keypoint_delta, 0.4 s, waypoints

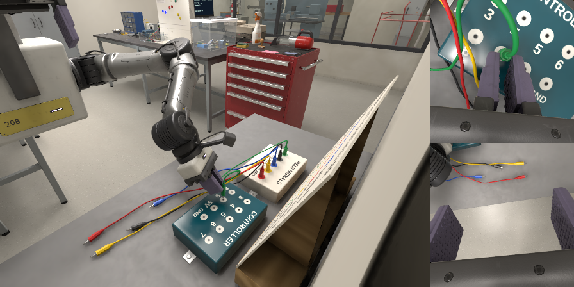R -272 52 356, 31 91 -28, -67 0 -74, 94. L -1 393 400, 55 82 -17, -29 0 -96, 10. Camera 481, 0 55 83, 100 0 0

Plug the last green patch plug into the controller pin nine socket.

L500509500503501510497500490
